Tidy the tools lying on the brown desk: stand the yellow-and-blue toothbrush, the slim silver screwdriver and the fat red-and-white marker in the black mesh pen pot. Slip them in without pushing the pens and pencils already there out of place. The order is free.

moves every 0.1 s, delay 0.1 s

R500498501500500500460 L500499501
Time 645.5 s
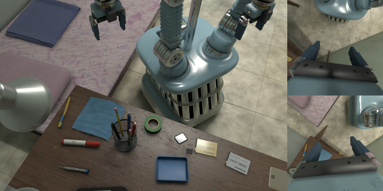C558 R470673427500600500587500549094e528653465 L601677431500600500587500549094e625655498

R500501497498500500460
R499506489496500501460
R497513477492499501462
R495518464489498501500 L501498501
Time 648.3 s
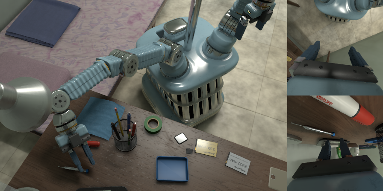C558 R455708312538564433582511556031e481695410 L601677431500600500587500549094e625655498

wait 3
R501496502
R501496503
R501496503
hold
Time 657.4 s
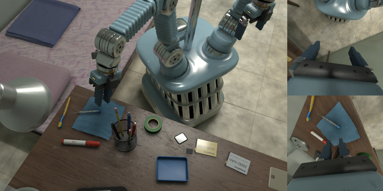C558 R465697366477592468568539563026e519655452 L601677431500600500587500549094e625655498

R503500503512491515500
R502500503513491514500e504500495
R502500504513490515500
R502501503513491515500
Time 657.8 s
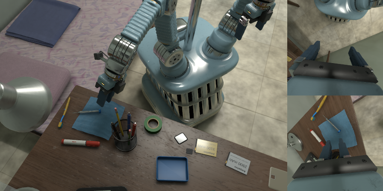C558 R465697367462590480551538577026e520655451 L601677431500600500587500549094e625655498

R503500503512491514500
R502500502512491514500
R502500503513491514500
R502500502513491515500
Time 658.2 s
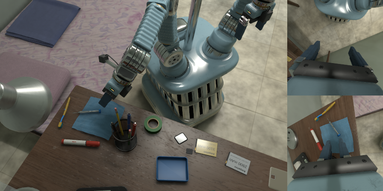C558 R466698368446584489534533588026e521655450 L601677431500600500587500549094e625655498

R502500502512491515500
R501501502512490515500
R501501502513490515500
R500503501513491515500e504500497
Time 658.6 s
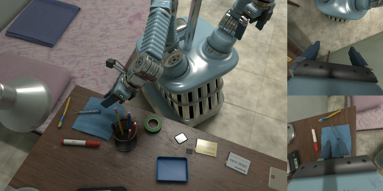C558 R466699368433574495519523595026e521655450 L601677431500600500587500549094e625655498

R499504501512491514500
R497507501512491514500
R494512501511491513500
R491516500509493510500
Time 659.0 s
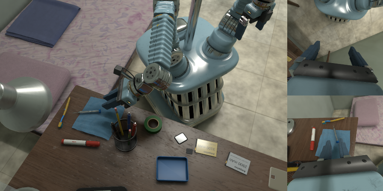C558 R466701368421561497503508600026e523655448 L601677431500600500587500549094e625655498

R489516501505496506500
R491512501
hold
R499501501
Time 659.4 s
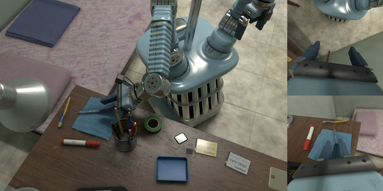C558 R462708368415553497496500600026e520656447 L601677431500600500587500549094e625655498

hold
hold
R495505501
R490511502500499499500
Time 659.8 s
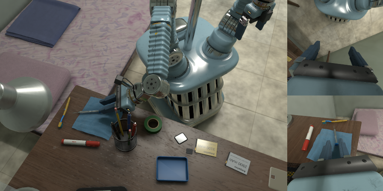C558 R461709368415553497496500600026e519656446 L601677431500600500587500549094e625655498

R487515502
R490513501499499500500
R494508501
hold
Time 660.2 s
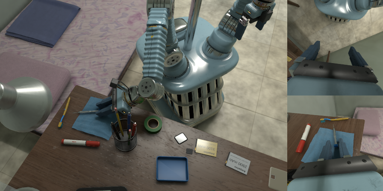C558 R457715368415553496495500600026e517657445 L601677431500600500587500549094e625655498

R500498501500500500500
R501498501500500500497
hold
hold
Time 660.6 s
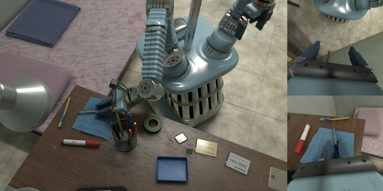C558 R457715368415553496495500600023e517657445 L601677431500600500587500549094e625655498

R500498501500500500497
hold
R500498501500500500497
hold
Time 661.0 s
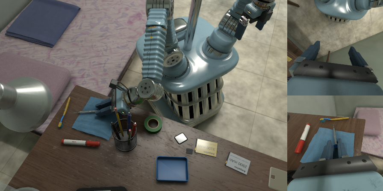C558 R457715368415553496495500600017e517657445 L601677431500600500587500549094e625655498

R500498501500500500497
hold
R500498501500500500497
hold
hold
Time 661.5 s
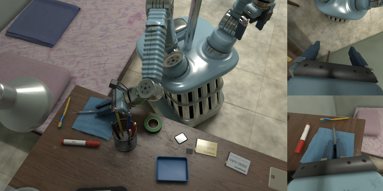C558 R457715368415553496495500600014e517657445 L601677431500600500587500549094e625655498

R502494501
R504486502
R505483502
R504487501
hold
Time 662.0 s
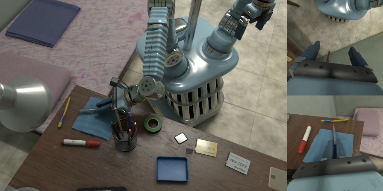C558 R458711368415553496495500600014e519656446 L601677431500600500587500549094e625655498

hold
hold
R501495502497502499500
R501492502494503497500
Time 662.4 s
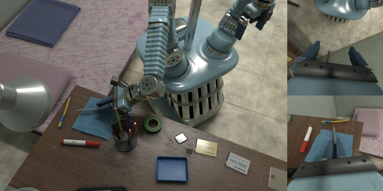C558 R459710368416554496496501600014e519656447 L601677431500600500587500549094e625655498

R502486502490506495500
R503483502487508493500
R504481502485510492500
R504479502484510492500e511498505
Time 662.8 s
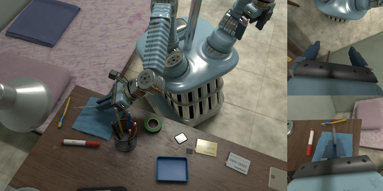C558 R460705368420560495506516598014e522655449 L601677431500600500587500549094e625655498

R504478502483510492500
R504478501483510492500
R505478500483511491500
R504478499484511491500
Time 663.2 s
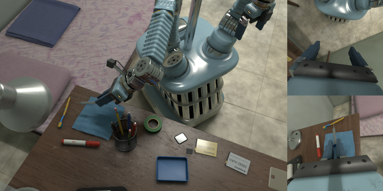C558 R461697368426567491522536590014e525655451 L601677431500600500587500549094e625655498

R504478498484511491500
R505477496484511492500
R505477495484511492500
R505477493484511492500
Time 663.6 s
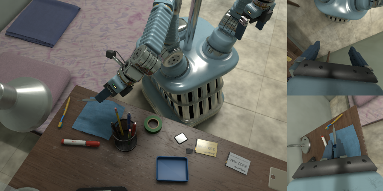C558 R463690367432572487538549578014e525655451 L601677431500600500587500549094e625655498

R505478492484511491500
R505478491484511491500
R505477491484511491500
R505477491484511491500
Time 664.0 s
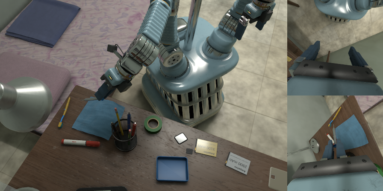C558 R465681363439577480557559557014e521655449 L601677431500600500587500549094e625655498

R505478490484512491500e494503492
R506478490484512491500
R505478489484512491500
R506477488484511491500
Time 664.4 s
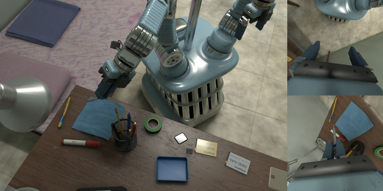C558 R467673358445579473572561533014e518656446 L601677431500600500587500549094e625655498

R506477487484511491500
R507478486484511491500
R507478486484511491500
R506479486484511491500
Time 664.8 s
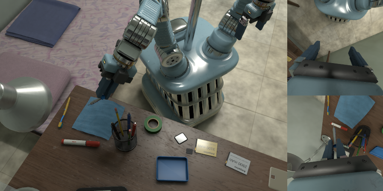C558 R469665353450579464582556509014e509659442 L601677431500600500587500549094e625655498

R506479486484511491500
R506480485485512491500
R508481483485512490500
R509483482485511490500
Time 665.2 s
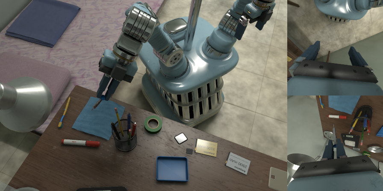C558 R472658347454577455589544485014e501666432 L601677431500600500587500549094e625655498

R509484483485511490500
R508486483485512490500
R509489483486512490500
R510492483487512489500
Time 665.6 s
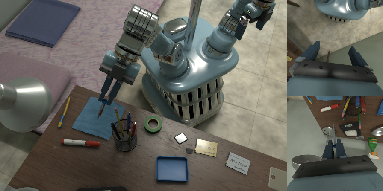C558 R475653339457574448589527464014e504669424 L601677431500600500587500549094e625655498

R511497485488512488500
R512502487490513488500
R511508491493513488500
R510513494496512487500
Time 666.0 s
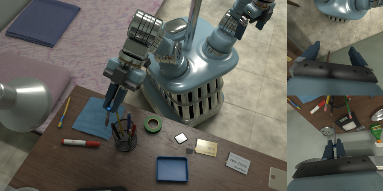C558 R478654334459573445585509449014e506670420 L601677431500600500587500549094e625655498

R507517500500511488500
R505518504504509490500
R504516506505506493500
R503512506504503495500
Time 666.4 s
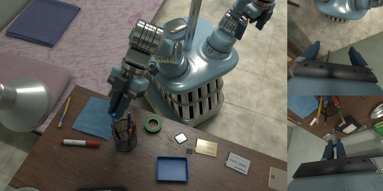C558 R481661334463579451578497437014e506671418 L601677431500600500587500549094e625655498

R501506505
hold
R501498502500500500500
hold
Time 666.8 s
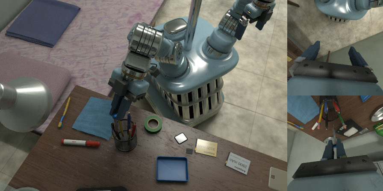C558 R482663335465582454576496435014e505671419 L601677431500600500587500549094e625655498

hold
R501506500503501500500
R502514499505501500500
R503521497506501499500
R502523499506501499500e490507495
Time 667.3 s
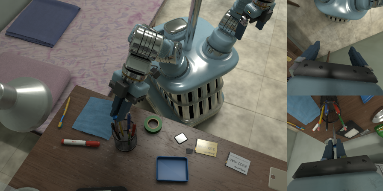C558 R482666334465583457576498435014e505672417 L601677431500600500587500549094e625655498

R502523499507501498500e492509494
R501523499506501498500e492507495
R501522500506501498500e492505498
R500522501505501497500e490505500
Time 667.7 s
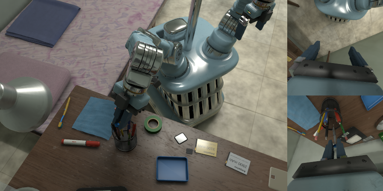C558 R482676333466587465575503434014e502675416 L601677431500600500587500549094e625655498

R500521501504500497500e489504500
R499519501504500497500
R500514501503500497500
R500510501502500498500
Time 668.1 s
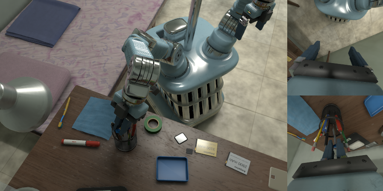C558 R482685333469591471575504433014e497677416 L601677431500600500587500549094e625655498

R500508501501500498500
R499508500501500498500
R499507500502500498500
R499507500
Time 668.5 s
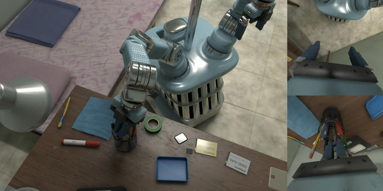C558 R482689333471592473575504433014e496677416 L601677431500600500587500549094e625655498

hold
hold
hold
R500498501
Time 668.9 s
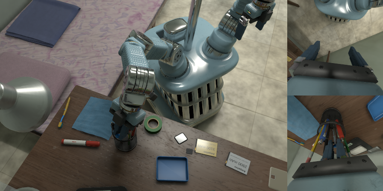C558 R482691332472593474575504434014e495678416 L601677431500600500587500549094e625655498

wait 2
R500498501500500500503
hold
R501497501
R501493502499500501500
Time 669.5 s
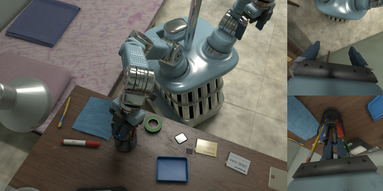C558 R481691332472593474575504434017e495678416 L601677431500600500587500549094e625655498

R502489503498500501500
R502486504498500502500
R502485503498500502500
R502481502497500503500
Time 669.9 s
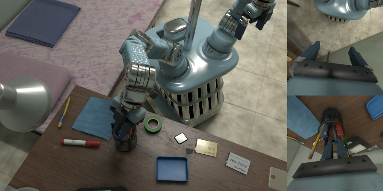C558 R482688333471592473575504434017e497677416 L601677431500600500587500549094e625655498

R501476502496500503500
R500466503493499504500
R497458505491498504500
R482463511492494504500
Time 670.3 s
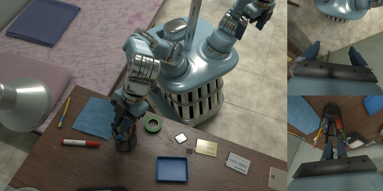C558 R482680333468589468575503434017e500675416 L601677431500600500587500549094e625655498

R466477518495490502500
R454496522499487500500e471495531
R453510523502486499500e469499529
R453520521504487498500e470504524
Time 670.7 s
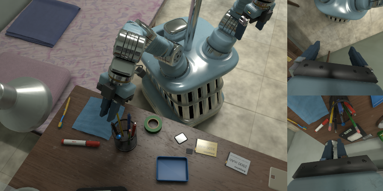C558 R471671339470585458582501443017e496672424 L601677431500600500587500549094e625655498

R453524521505487498505
R453527520506487498500
R454530520506487498500
R455531519506488498500
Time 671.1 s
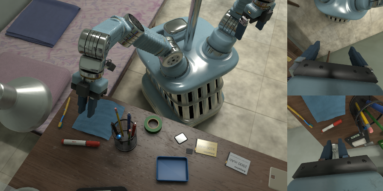C558 R454680346480589459591502459022e485674432 L601677431500600500587500549094e625655498

R456532518506488498500
R457533516507488498500
R458535514507489498500
R464535510506491498500
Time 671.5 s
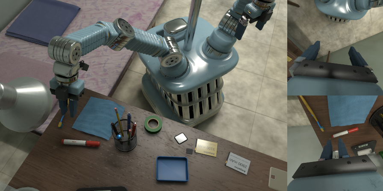C558 R434695353490593464597501477022e475684431 L601677431500600500587500549094e625655498

R471534506505493498500
R483527502504496498500
R493519499502498499500
R499509499
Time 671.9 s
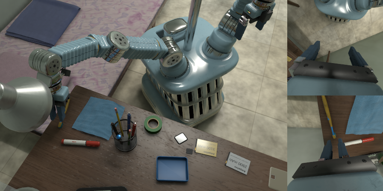C558 R424708355496595470599499485022e472691426 L601677431500600500587500549094e625655498

R500502501
hold
hold
R500506499
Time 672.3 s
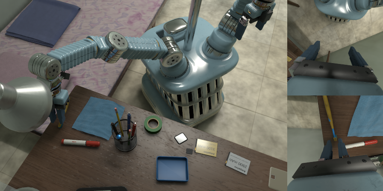C558 R424709355496595470599500485022e471691427 L601677431500600500587500549094e625655498

R500513498e490505513
R500517498e489506515
R500514498e491505512
R500508499e496504506
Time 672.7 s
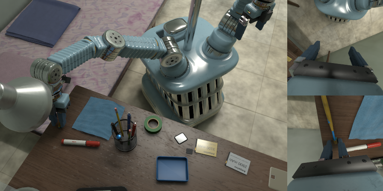C558 R424716353496595470599500485022e467692431 L601677431500600500587500549094e625655498

hold
hold
R501498501500500501497
hold
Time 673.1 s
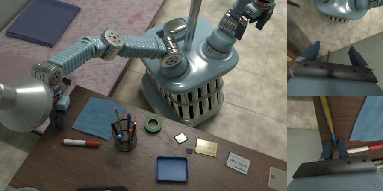C558 R424717353495595470599500485019e467693432 L601677431500600500587500549094e625655498

hold
hold
R500498502500500500497
R500498502500500500496
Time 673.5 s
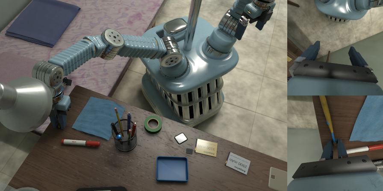C558 R424717353495595470599501485016e467692432 L601677431500600500587500549094e625655498

hold
R501498501499500500497
hold
R500498501500500500497
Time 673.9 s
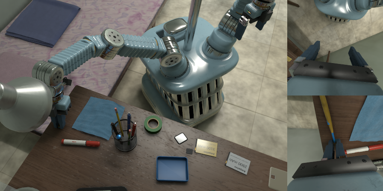C558 R424717353495595469599500485012e467692433 L601677431500600500587500549094e625655498

R500498501
hold
R501497501
R500492501
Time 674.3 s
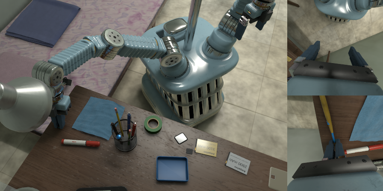C558 R424717353495595470599500485009e467692432 L601677431500600500587500549094e625655498

R500487501
R501489501
R501494501
hold
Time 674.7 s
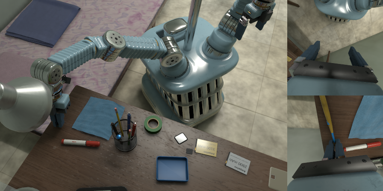C558 R424714353495595470599500485009e468692430 L601677431500600500587500549094e625655498

hold
hold
R503496502500497500500
R506495503500493500500
R511492505499488500500
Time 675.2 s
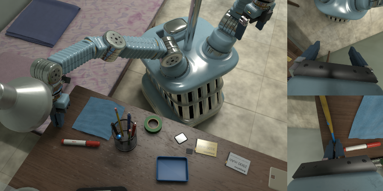C558 R425713353496595470599500489009e469692430 L601677431500600500587500549094e625655498

R513491506499484500500
R515490507500481500500
R516491507500479500500
R517491507500478500500
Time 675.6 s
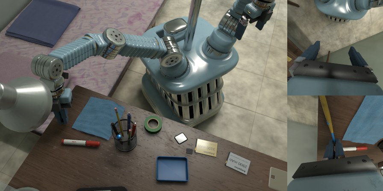C558 R429710355502595469600501509009e468691432 L601677431500600500587500549094e625655498

R517492508500478500500
R517493507500478500500
R517494508500478500500
R517495508500479500500
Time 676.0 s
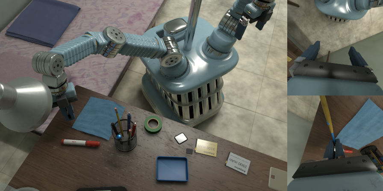C558 R436708357511595471592501538009e469690433 L601677431500600500587500549094e625655498

R517495508500479500500e498503500
R517496508500479500500
R516496508500478500500
R516496509500478500500
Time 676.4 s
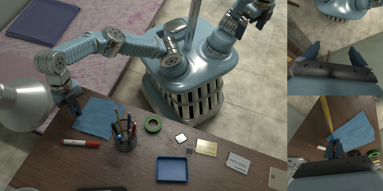C558 R442707360519595475578501563009e468690433 L601677431500600500587500549094e625655498

R517496509500478500500
R517497509500479500500e502496502
R516498508500479500500e505493501
R516498508500479500500e506493500
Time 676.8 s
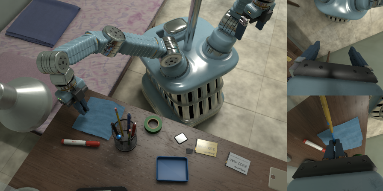C558 R449706363525595482553501585009e469689434 L601677431500600500587500549094e625655498

R516498508500479500500e505494500
R516499509500478500500e504494501
R515501509500478500500e504493502
R515504509500478500500e503494503
